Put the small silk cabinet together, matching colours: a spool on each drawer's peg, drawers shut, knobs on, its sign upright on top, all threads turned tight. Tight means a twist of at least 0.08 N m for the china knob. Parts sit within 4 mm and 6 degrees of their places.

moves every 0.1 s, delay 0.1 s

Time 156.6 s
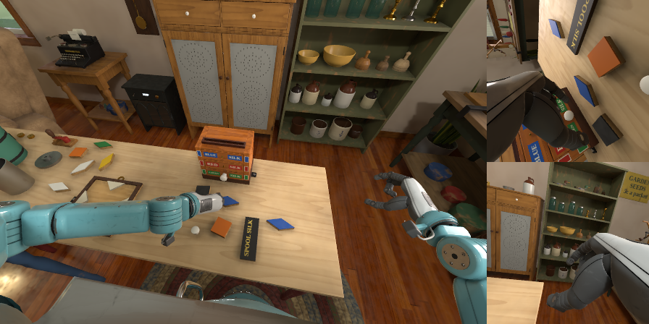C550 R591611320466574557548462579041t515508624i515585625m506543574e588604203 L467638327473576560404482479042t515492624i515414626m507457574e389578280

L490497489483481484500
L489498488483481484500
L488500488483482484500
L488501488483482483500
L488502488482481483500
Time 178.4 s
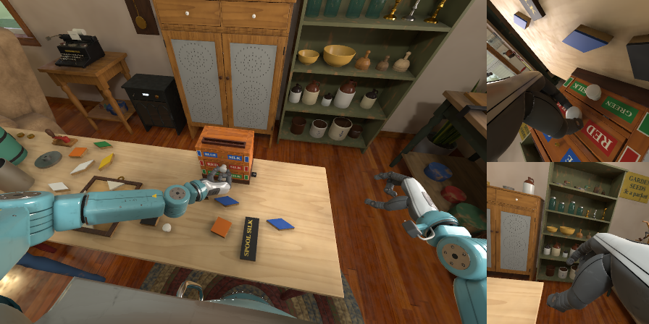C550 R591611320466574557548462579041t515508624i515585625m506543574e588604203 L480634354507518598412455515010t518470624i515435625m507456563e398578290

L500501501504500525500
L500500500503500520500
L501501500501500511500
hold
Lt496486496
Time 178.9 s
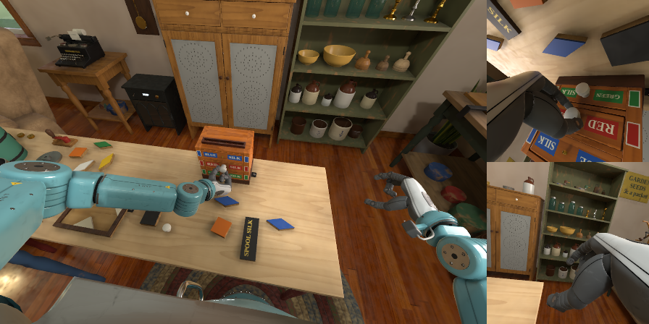C550 R591611320466574557548462579041t515508624i515585625m506543574e588604203 L479635355502515599431429512010t518470624i516435625m507455563e403573297

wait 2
L501499501t496489497i501511497
L502499502501500500500t498496499i500504499
Lt500501500i500499500
L502499500t500501500
L501499496t499501500i500498500
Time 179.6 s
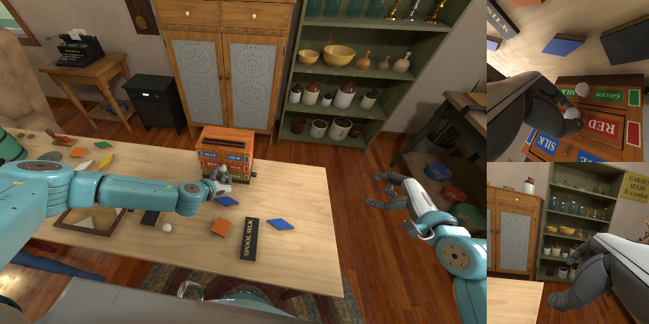C550 R591611320466574557548462579041t515508624i515585625m506543574e588604203 L480635355502515599431429512013t519472624i516433625m507455563e403573297

L499500492t499502500i500498500
L497500488
L497500486t500502500m500500501
L498500490t499502500m500501505
Lt498502500m500502507
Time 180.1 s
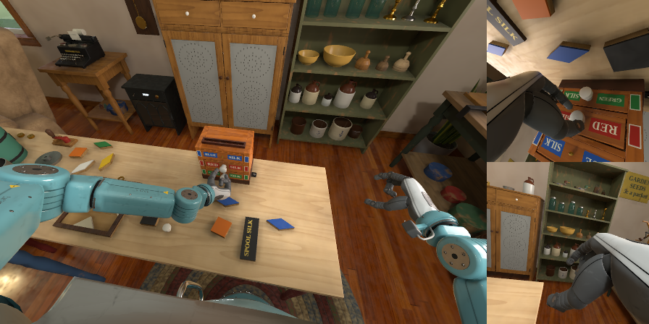C550 R591611320466574557548462579041t515508624i515585625m506543574e588604203 L479635349502514599430429512016t518474624i516432625m507455564e401574296

Lm500502508
Lt498501500i499499500m500500506
L500500498500500499500t499503500i500497500
L499500487499499498500t499508500i499492500
L498499476498497496500t500513500i500487500m500500501
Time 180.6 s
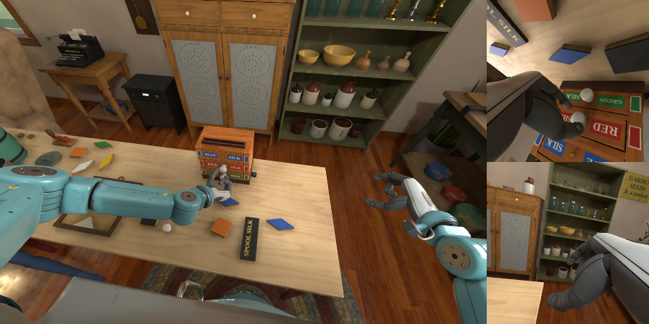C550 R591611320466574557548462579041t515508624i515585625m506543574e588604203 L479635347502515599430430512021t515478625i515428625m507456573e400575294

L499496476494490490500t500514500i500486500
L502492481491483484500e500508494
L504491486489479481500m500500501
L504491489488478480500
L500493491489477480500
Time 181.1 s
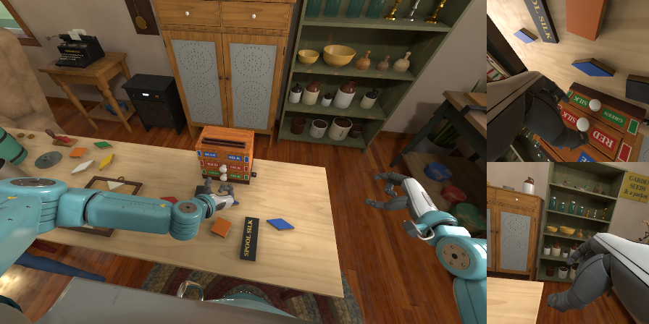C550 R591611320466574557548462579041t515508624i515585625m506543574e588604203 L478632337480533592412453498041t515492625i515414625m507457574e400579291

L497495494490476480500
L493497496492476480500
L490499499492475480500
L488500500493475481500e499508492
L486501502493474481500e499506493
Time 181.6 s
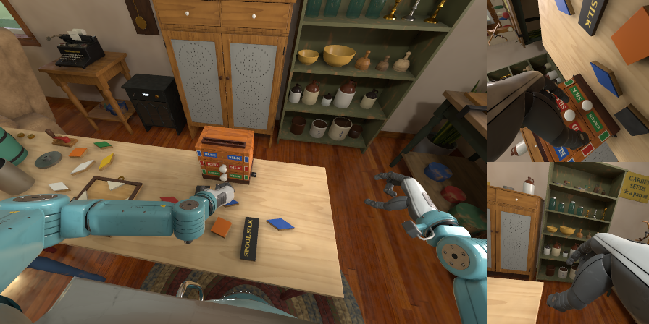C550 R591611320466574557548462579041t515508624i515585625m506543574e588604203 L474631335459558570409483462042t515492625i515414625m507457574e401585286

L484502504494474482500
L481503504494474482500
L480504503494474482500
L478505503494474482500
L475506500493474481500
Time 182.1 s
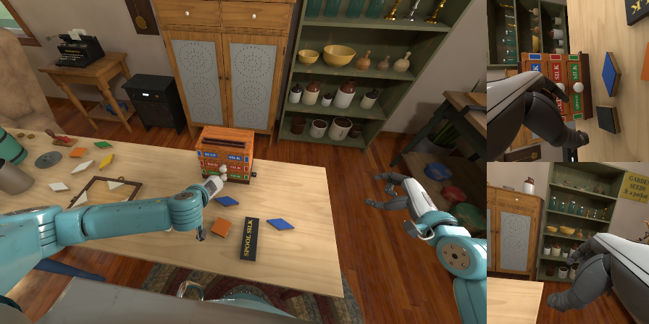C550 R591611320466574557548462579041t515508624i515585625m506543574e588604203 L464634335456580541435503424042t515492625i515414625m507457574e398588280

L473506497493475480500
L470506491492477479500e476490483
L466508486491479477500
L462510479490482475500
L459511472490485474500
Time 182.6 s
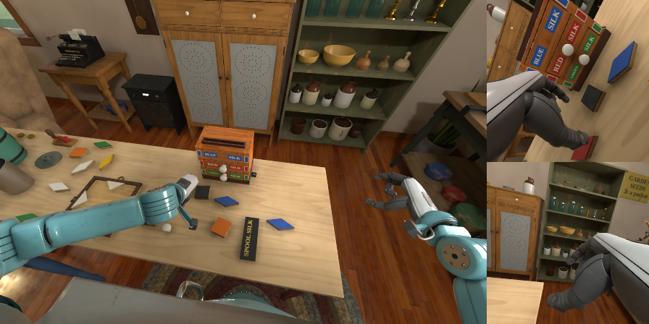C550 R591611320465574557548462579041t515508624i515585625m506543574e588604203 L448639328481597512474507404042t515492625i515414625m507457574e384581269

L458511466491489474500
L461511463492492476500
L469508469493495481500
L478506478495497486500
L489504488497499492500
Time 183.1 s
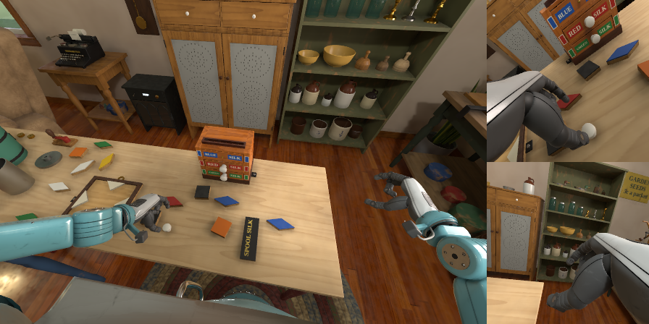C550 R591611320466574557548462579041t515508624i515585625m506543574e588604203 L431644312518598499489501401042t515492625i515414625m507457574e367556257

hold
L500500500
hold
L500501500t500497500i500503500
L501506500t500495500i500505500
L502512500t500495500i500505500
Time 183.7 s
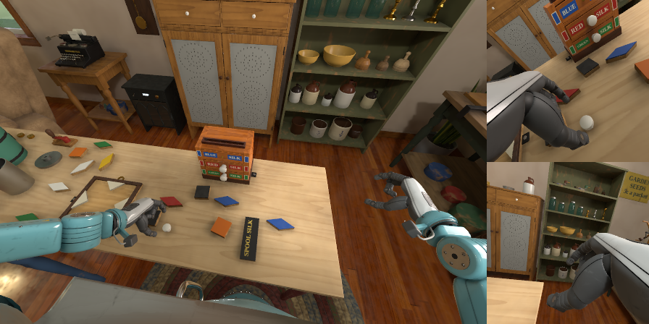C550 R591611320466574557548462579041t515508624i515585625m506543574e588604203 L430644311521598498489500401040t515490625i515416625m507457574e367556256

L503517500t500496500i500505500
L504519499t500497500i500505500
L504517499t500497500i500505500
L503514499500501501500t500497500i500505500
L502511500t500496500i500505500
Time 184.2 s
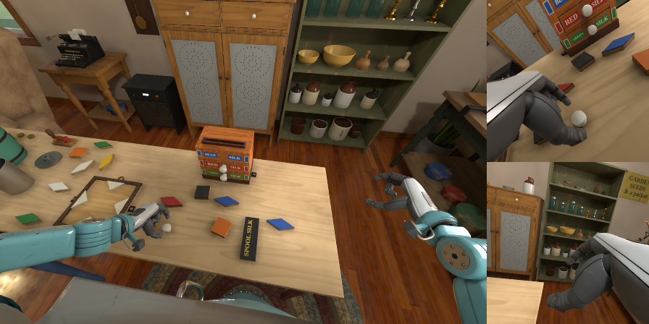C550 R591611320466574557548462579041t515508624i515585625m506543574e588604203 L432653310521598498489500401030t515485625i515424625m507457574e370564255

L502509500500500500500t500496500i500505500
L501505500t500496500i500505500
Lt500496500i500505500
Lt500495500i500505500
Lt500495500i500505500
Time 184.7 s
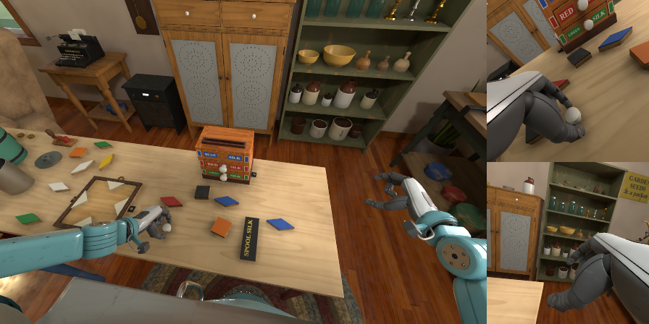C550 R591611320466574557548462579041t515508624i515585625m506543574e588604203 L433656310520598498488500401021t515479625i515431625m507457574e370566255

Lt500495500i500505500
Lt500495500i500505500
Lt500495500i500505500
Lt500498499i500502499
Lt500494498i501506498m500500498
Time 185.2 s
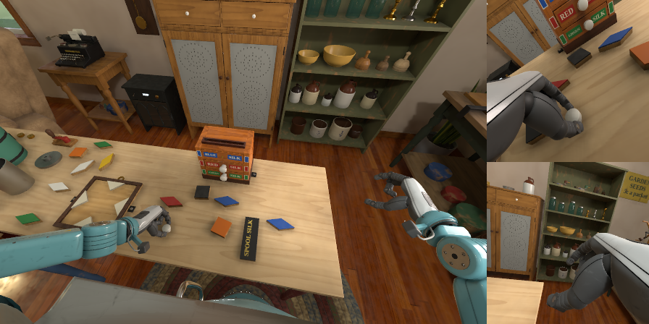C550 R591611320466574557548462579041t515508624i515585625m506543574e588604203 L433656310520598498488500401013t515474625i515436626m507457574e370566255

Lt500490497i501509497m500500497
L500498500t500489497i501510497m500500497
L501487501501500501500t501490498m500500497
L502476504503501502500i502510497m500500497
L508477515510506507500m500500497
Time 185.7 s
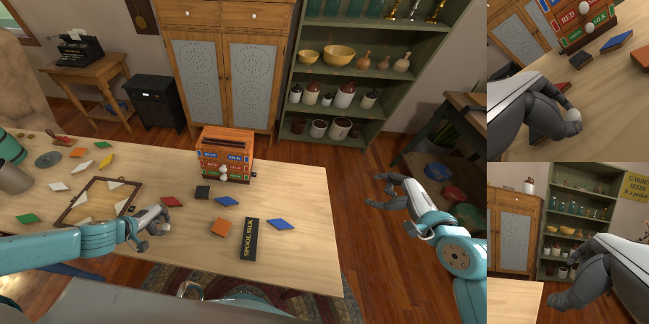C550 R591611320466574557548462579041t515508624i515585625m506543574e588604203 L433651311519598499488502401012t515473624i515437625m507456570e369563255

L515484525517510513500m500500497e507515506
L522491529521513516500e514528507
L525496526522515517500m500500497
L528498518522517518500
L531496511521519518500m500500497
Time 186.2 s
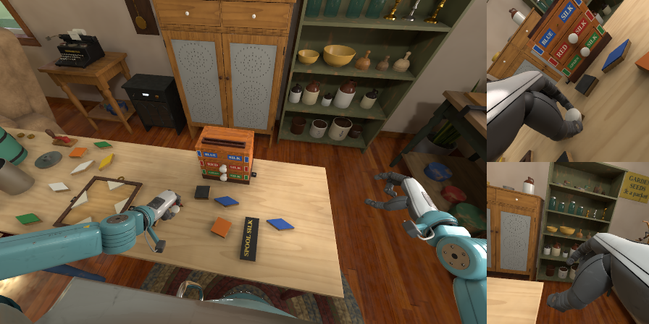C550 R591611320466574557548462579041t515508624i515585625m506543574e588604203 L443646325495594533460528413012t515473624i516437625m507456566e376576258

L535493504519521517500
L536492499518522517500
L535490498518522517500m500499498
L533489499518521516500
L530486503519521516500
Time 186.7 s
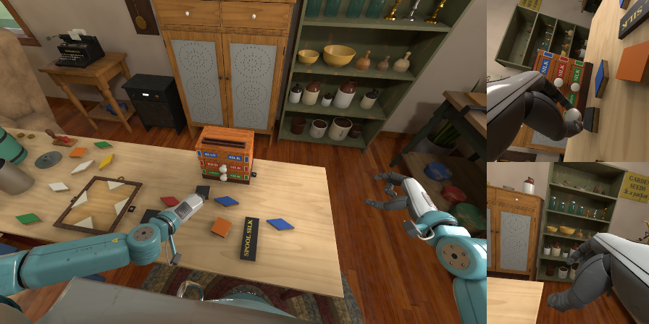C550 R591611320466574557548462579041t515508624i515585625m506543574e588604203 L461640327488574566422534448012t515473624i516437625m507455563e384586259

L526485507519521516500e506502513
L522483511520521516500e503497516
L518481515520521516500
L515480519521520516500
L513480522521519515500
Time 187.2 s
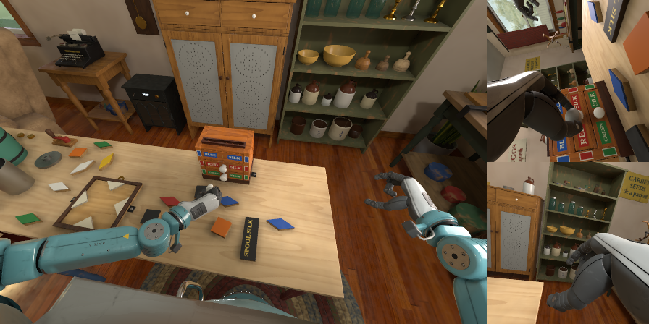C550 R591611320466574557548462579041t515508624i515585625m506543574e588604203 L473630334501542591402518492012t515473624i516437625m507455562e386584267

L512480525519518514500
L511483528516516512500
L508489528510510507500
L506495525504504503500
L503498515
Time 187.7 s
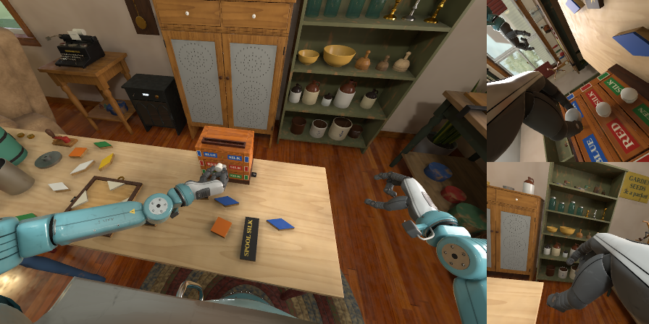C550 R591611320466574557548462579041t515508624i515585625m506543574e588604203 L479622348517521596401500517012t515473624i516437625m507455562e388583274

hold
hold
hold
L500501501
L500501504
L500501506
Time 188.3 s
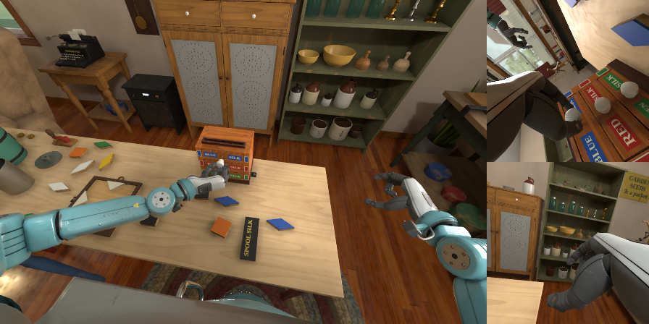C550 R591611320466574557548462579041t515508624i515585625m506543574e588604203 L479622350516521596401500517012t515473624i516437625m507455562e389583275

L499500506
L500500505
L501500505
L501500506
L501500506
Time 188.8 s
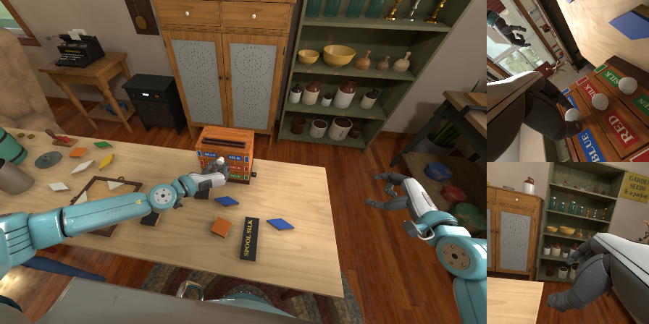C550 R591611320466574557548462579041t515508624i515585625m506543574e588604203 L479622353517521596401500517012t515473624i516437625m507455562e390584276

L501500507t502490498
L501500506
L500500500
hold
hold
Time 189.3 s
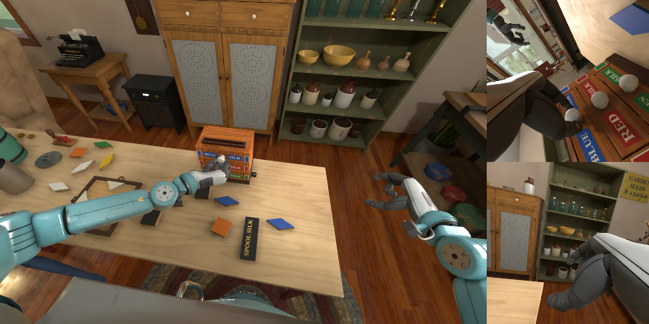C550 R591611320466574557548462579041t515508624i515585625m506543574e588604203 L480622354516521596401500517012t515473624i516437625m507455562e391584277

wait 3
Li501509498
L499501501t501495499i500504499
Lt500501500i500500499
Li500499500
Lt500502500i500499500
Lt500503500i500499500
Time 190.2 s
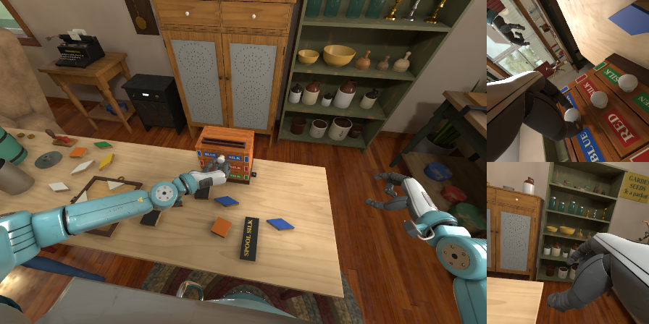C550 R591611320466574557548462579041t515508624i515585625m506543574e588604203 L479622354516521596401500517015t515474624i515435625m507455562e391584276

Li500499500
Lt501501500i501499500
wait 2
Li500499500m500501502
L498497500t499500500i499498500m500501506
L495492500m499500507
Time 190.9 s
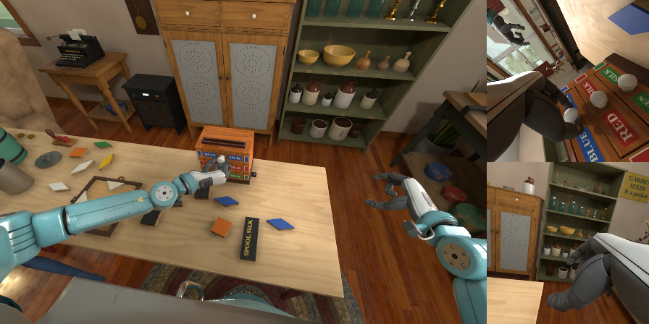C550 R591611320466574557548462579041t515508624i515585625m506543574e588604203 L479622354516521596401500517017t516476624i516432625m507456565e391584276

L494494500501500500500m499500506
L496502500m500500505
L497510501t500499500i500501500m500501503
L496513501m500500502
L492512501
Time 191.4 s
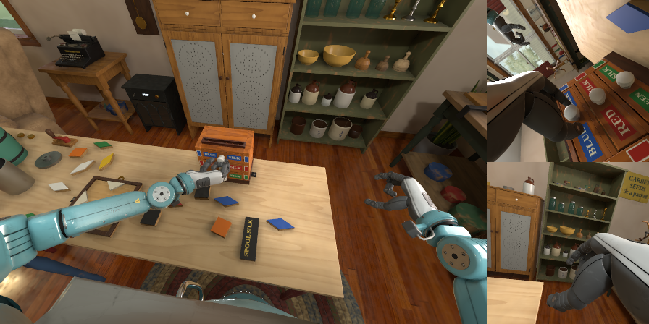C550 R591611320466574557548462579041t515508624i515585625m506543574e588604203 L477623355517520596401500517019t515476624i515428626m506457572e391586274

L489508502i500505499
L487503503
L486498503i500507499
L488493502
L492488502i500505499
